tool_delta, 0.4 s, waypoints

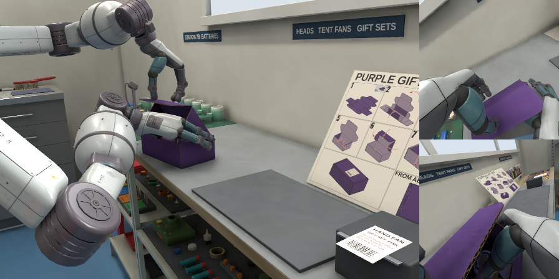R -71 295 1116, 54 58 61, 75 -2 -66, 116, tips 22 -11 153, 30 126 155, 6 126 154. L -145 171 1187, -15 98 -11, -77 -19 -60, 60, tips 21 -18 153, 30 -99 155, 6 -98 155. Base. Camera 368, -1 26 97, 100 6 0

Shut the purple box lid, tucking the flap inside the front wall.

R504509507499505500499t500501500i500499500m500500500 L500500501500500500501t500501501i500500500m500501500 B500500500
